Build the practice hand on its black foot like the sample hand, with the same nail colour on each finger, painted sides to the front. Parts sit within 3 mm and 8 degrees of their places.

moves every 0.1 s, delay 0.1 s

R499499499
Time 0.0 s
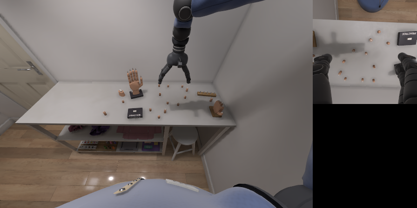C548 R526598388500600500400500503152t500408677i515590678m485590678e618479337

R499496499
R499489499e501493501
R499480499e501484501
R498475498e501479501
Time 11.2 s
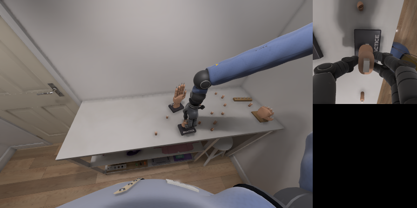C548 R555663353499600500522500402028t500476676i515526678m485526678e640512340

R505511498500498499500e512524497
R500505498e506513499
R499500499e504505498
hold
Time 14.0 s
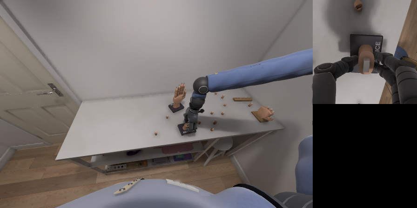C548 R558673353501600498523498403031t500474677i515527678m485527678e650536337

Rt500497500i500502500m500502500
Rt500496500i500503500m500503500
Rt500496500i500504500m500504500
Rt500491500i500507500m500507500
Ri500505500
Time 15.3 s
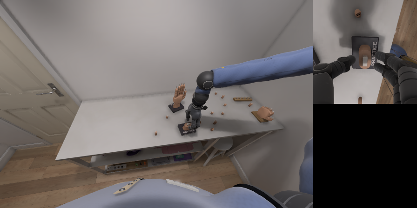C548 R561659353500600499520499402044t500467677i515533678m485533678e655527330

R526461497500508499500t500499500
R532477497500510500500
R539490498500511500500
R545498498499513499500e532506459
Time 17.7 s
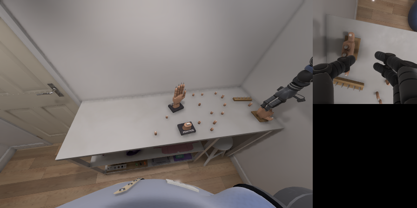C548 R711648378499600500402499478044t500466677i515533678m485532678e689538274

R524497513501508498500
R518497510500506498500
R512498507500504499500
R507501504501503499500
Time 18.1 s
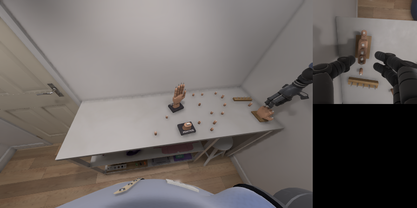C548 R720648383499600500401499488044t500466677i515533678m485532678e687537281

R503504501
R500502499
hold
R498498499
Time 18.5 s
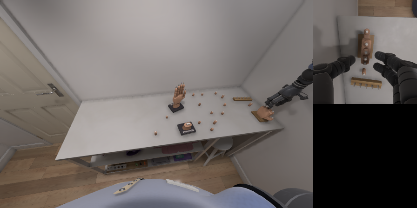C548 R721650384500600501401500490044t500466677i515533678m485532678e687538282

hold
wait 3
R498497498
hold
R498498499
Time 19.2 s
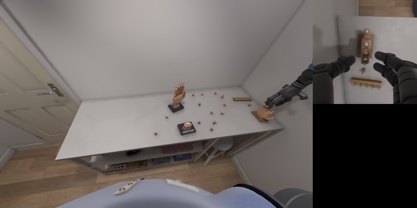C548 R721649384500600501401500490044t500466677i515533678m485532678e687538281

hold
hold
R498500498
R498502498499501500500e496499510
R498506498
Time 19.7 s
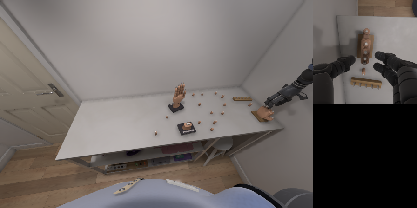C548 R721650383500600500401500490044t500466677i515533678m485532678e687538282

R498509499
R499514498
R499517499
R499517498
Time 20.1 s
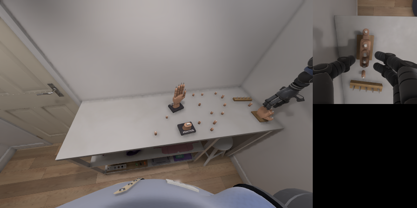C548 R721656383500600499400500490044t500466677i515533678m485532678e686540284

R499516499
R498514499
R498512498
R499508498
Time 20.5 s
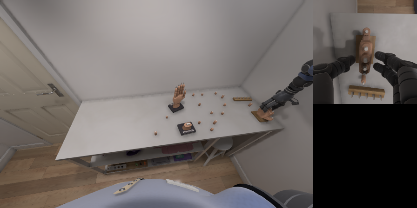C548 R721664383500600499400500490044t500466677i515533678m485532678e686543285

R499503499t500505500i500496500m500496500
R498500499t500506500i500495500m500495500
Rt500506500i500495500m500495500
Rt500506500i500495500m500495500
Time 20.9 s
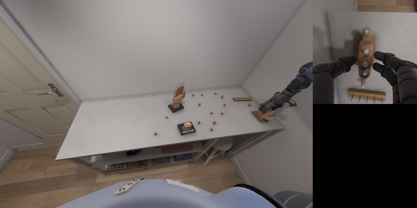C548 R721666383500600500400500490036t500471677i515529678m485529678e686543285

Rt500506500i500495500m500495500
Rt500506500i500495500m500495500
Rt500506500i500495500m500495500
Rt500501500i500495500m500499500
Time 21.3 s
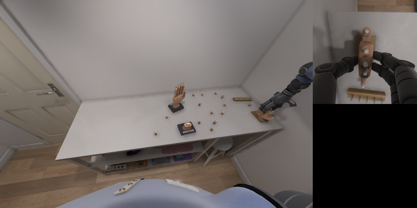C548 R721666383500600500400500490025t500476677i515524678m485524678e686543285

Rt500504498i500498499m500498499
Rt500508497i500495498m500494498
Rt500513495i500492497m500491497
Ri500491497
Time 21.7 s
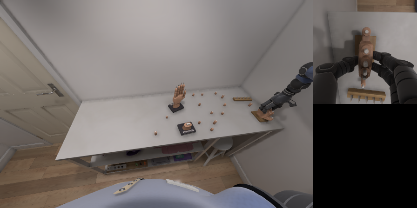C548 R721666383500600500400500490023t500477677i515523678m485523678e686543285

Rt500512496m500491497
hold
R499496499i500491497
R498489499
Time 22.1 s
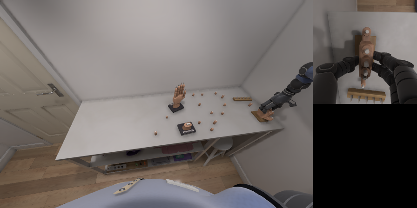C548 R721666383500600500400500490022t500478676i515523678m485523678e686543285

R497479498
R493465497500501500500e500488497
R489453497500503500500
R482450496500504500500
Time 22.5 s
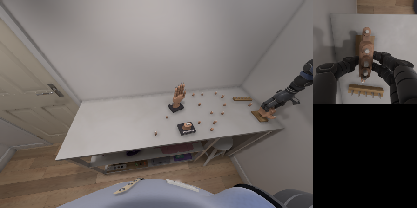C548 R719655383500600500400500492022t500478677i515523678m485523678e687538280

R477458495499505500500
R472471495499507500500
R467486494499508500500
R461494492499510500500e502501493
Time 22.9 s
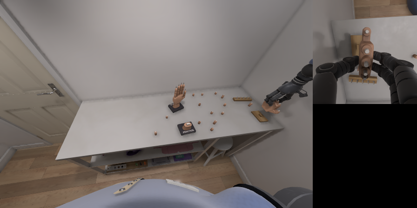C548 R709640381501600500400501501022t500478677i515523678m485523678e689536274

R455498491499511501500e502501493
R448498490500512501500e502502494
R444498489500513501500e502503494
R439498488500515501500e501502497
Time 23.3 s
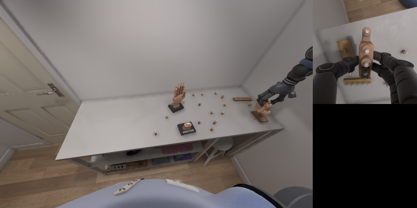C548 R689640377501600500402501518022t500478677i515523678m485523678e691537270

R434498487500516501500e500501500
R432498487499516501500e499501505
R432499487499517502500e498499508
R431499488500517502500e496496512
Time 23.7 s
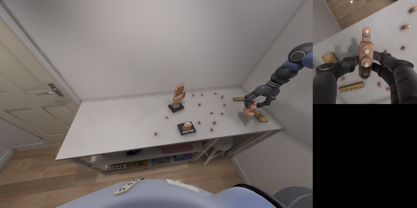C548 R661640372502600500409501541022t500478677i515523678m485523678e691537271

R431499487500517501500e495497516
R432498487500516501500e493495520
R431498487499516502500e492493523
R431498487499517502500e489493528
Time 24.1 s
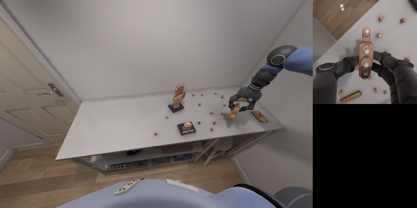C548 R631640366502600501423501563022t500478677i515523678m485523678e687533280

R431499487500517501500e485483532
R432499487500517501500e481480536
R433498487499516501500e480484538
R437498488499515502500e478491538
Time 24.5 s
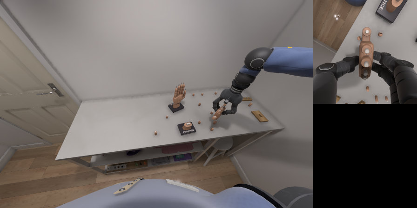C548 R602640361502600500442501581022t500478677i515523678m485523678e679525297

R441499489500515502500e477493536
R446499489500513501500e478493534
R451498490500511501500e477495532
R456498492500510501500e478496529
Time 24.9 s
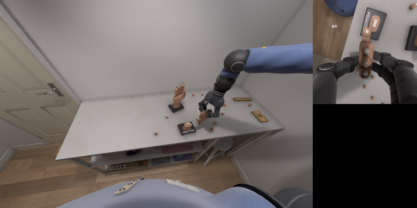C548 R577640356501600500460500592022t500478677i515523678m485523678e667520314

R464499493500509501500e481498523
R469499494500508501500e485499519
R475500494500506501500e487501515
R481506496500504501500e491505512
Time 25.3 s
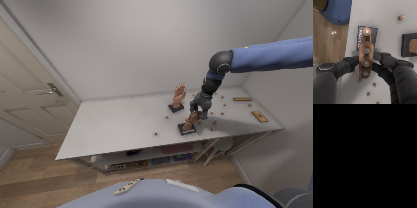C548 R564640353501600500471500596022t500478677i515523678m485523678e660519323

R486512497500503501500
R492512498
R496511498500501500500
hold
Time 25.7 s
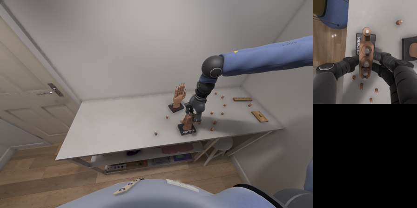C548 R558645352500600500476500597022t500478677i515523678m485523678e655521329

R499500499
hold
hold
R500499499500500501500
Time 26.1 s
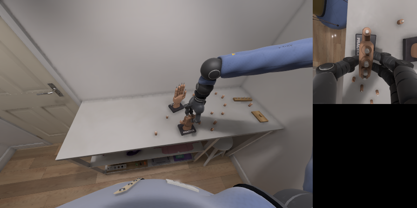C548 R558647352500600500477500597022t500478677i515523678m485523678e655523329

R501500500
R501500500501500501500
R500500499
R500501498
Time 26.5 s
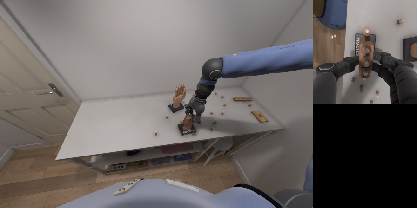C548 R558647352498600501477499597022t500478677i515523678m485523678e657524328

R499501499
R499501499
R499501499
R499501499
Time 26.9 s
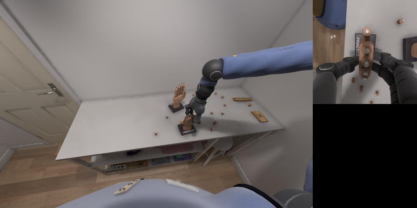C548 R558649352499600501477499597022t500478677i515523678m485523678e657525328

R499501499
R499501499
R498501499
hold
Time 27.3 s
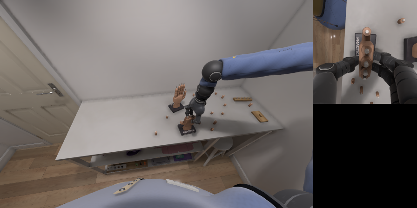C548 R558650352498600501477499597022t500478677i515523678m485523678e657526328

hold
hold
R499500499t500508497i500492497m500493498
R499502499t500506498i500494498m500494498
R499504499t500505499i500495499m500495499
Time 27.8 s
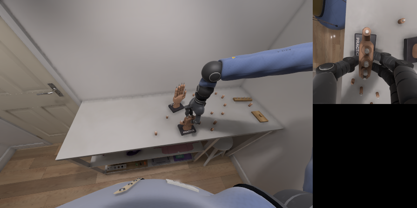C548 R558651352499600501477499597022t500478677i515523678m485523678e657526329

R499503499t500504499i500496499m500496499
R499501499m500497499
Rt500503499i500497499m500498499
Rt500501500i500499500m500499500
R499500499t500499500i500501500m500501500
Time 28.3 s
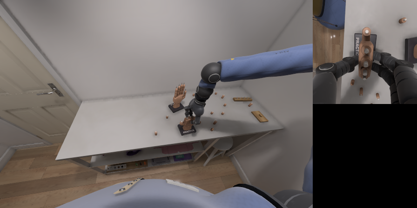C548 R558652353498600501477499597024t500477677i515523678m485524678e657527329

Rt500498500i500502500m500502500
Rt500497500i500503500m500503500
Rt500496500i500504500m500504500
Rt500491500i500507500m500507500
Rm500505500
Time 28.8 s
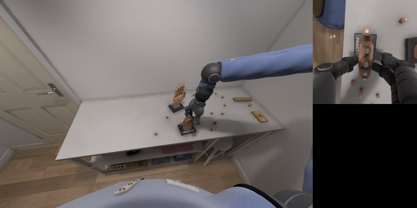C548 R559652352498600501477499597032t500473677i515527678m485527678e657527329

Rt500496500
hold
R499497499
R499490499e501493496
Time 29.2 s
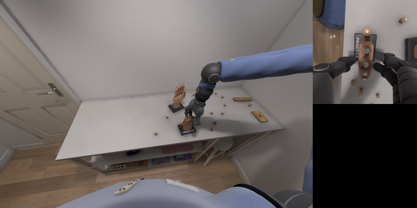C548 R558652352498600501477499597042t500467677i515532678m485531678e657527329

R499480499t500506499i500495500m500496500
R501466500t500507499i500494500m500495500
R505455503i500494500m500495500
R515454509t500505500i500494500m500495500e514478475
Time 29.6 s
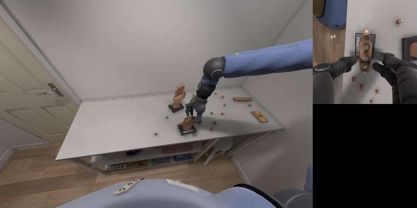C548 R559641353498600501477498597033t500472676i515527678m485528678e659519324

R525460515t500504500i500495500m500495500e517482471
R537480522499499499500t500501500i500498500m500499500e523497471
R546500528t500502499i500498499m500498499e524511474
R553518532t500501500m500499500e523520477
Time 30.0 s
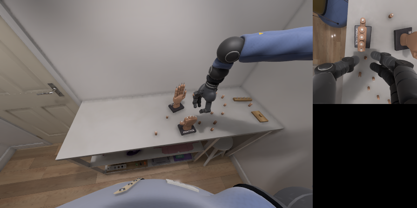C548 R570628360498600501476499597024t500476676i515523678m485523678e665515315

R557532534500499499500t500502500i500498500e519525482
R558545534t500501500i500499500m500499500e516528487
R557552533501499499500i500499500e511530493
R554554531t500499500i500501500m500499500e507527497
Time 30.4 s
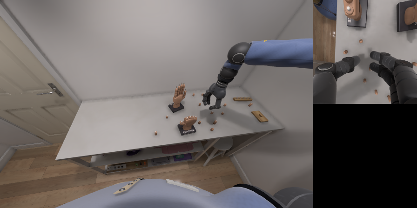C548 R598645377498600499474500597021t500478676i515521678m485523678e674527306

R549554527501499498500e503527503
R540549522e501524505
R529541516e499520506
R518530509e500515503
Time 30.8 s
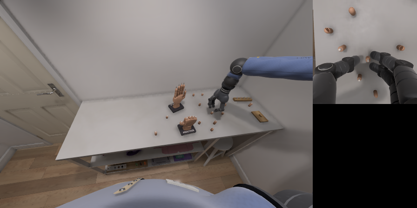C548 R617667388499600498473501596022t500477676i515522678m485522678e674537308

R508517504e500509502
R501507500
hold
hold
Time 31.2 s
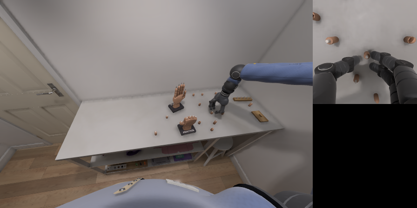C548 R621674390500600499473500596022t500477676i515522678m485522678e674538309

hold
hold
hold
R499502499
R499507499e502513499
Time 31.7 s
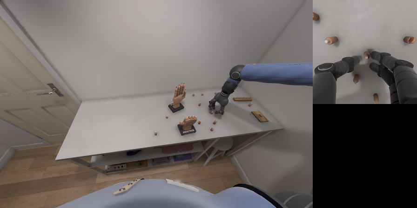C548 R621675390500600500473500596022t500477676i515522678m485522678e674539309

R499513499e502521500
R499516499
R499513500501499500500
R499509499t500503500i500496500m500496500
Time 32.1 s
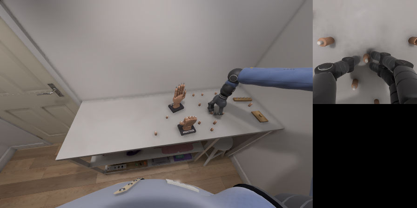C548 R621681390500600500473500596022t500477676i515522678m485522678e674545310

R499503499t500504500i500495500
Rm500495500
Rt500504500i500495500m500495500
Rt500504500i500495500m500495500
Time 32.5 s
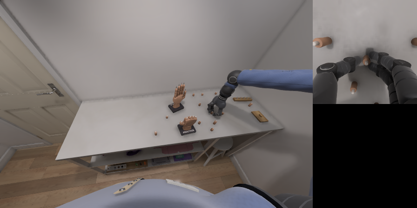C548 R621683391500600500472500596014t500481676i515517678m485517678e674546310

Rt500504500i500495500m500495500
Rt500501500i500495500m500495500
Ri500499500m500499500
Rt500504499i500498499m500498499
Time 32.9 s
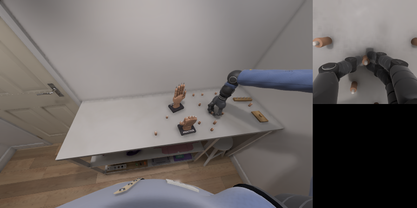C548 R621683391500600500472499596008t500483677i515513678m485513678e674546310

hold
Rt500505499i500497499m500497499
hold
R498497499
R496490497
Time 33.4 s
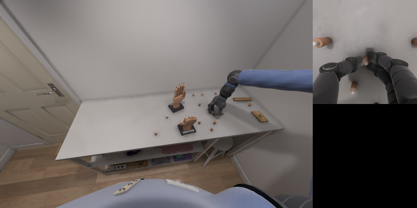C548 R621683390500600500472499596007t500484677i515513678m485514678e674546310

R492479495
R482461491500498500500
R472445486500496500500e500478496
R461434480499494500500e499472497
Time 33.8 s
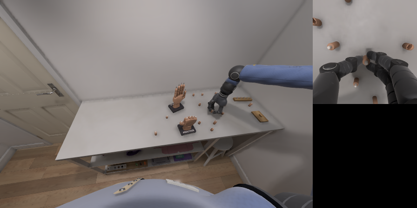C548 R614667387500600501470499595007t500484677i515513678m485514678e675539306

R451428475499493500500e496471500
R442430471499492500500e491469506
R437438468498491500500e486470513
R434451466498491500500e481472519
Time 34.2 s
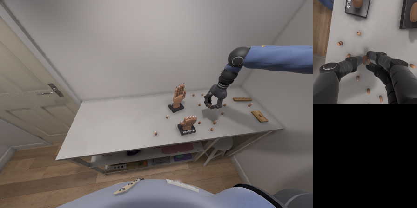C548 R591638375500600502458498591007t500484677i515513678m485514678e672526309

R435469466498491500500e477478525
R434484465498490500500e473485531
R435494466499491500500e468487535
R441499469499492501500e465478531
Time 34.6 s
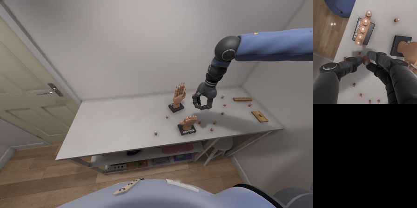C548 R567629362501600501447499585007t500484677i515513678m485514678e663518318

R447499472499492501500e465477528
R458502477499494501500e472491524
R469508483499496501500e480503520
R481517489499497501500e488512515
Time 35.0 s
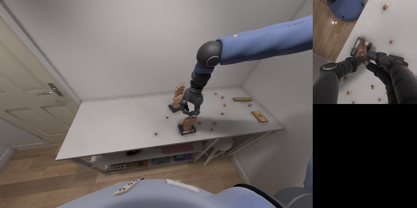C548 R546631350501600501439500579007t500484677i515513678m485514678e645510335

R490523494e495518511
R495521497e499517507
R497514499
R498507498
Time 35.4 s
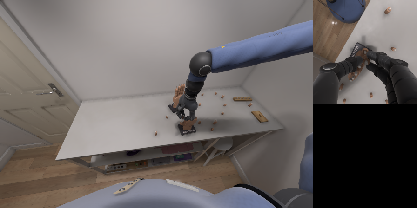C548 R543641349500600500438500578007t500484677i515513678m485514678e642515339

hold
hold
hold
hold
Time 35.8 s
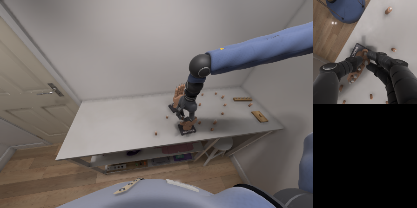C548 R543641349500600500438500578007t500484677i515513678m485514678e642516339

hold
R499499500
hold
R499499499
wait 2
R499505497
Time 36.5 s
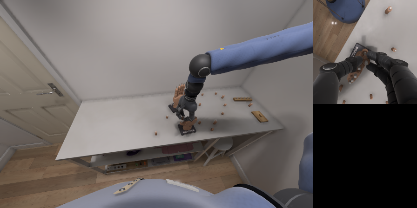C548 R543641349500600500438500578007t500484677i515513678m485514678e642516339

R499510496501500499500
R500512497
R499511498
R499507498
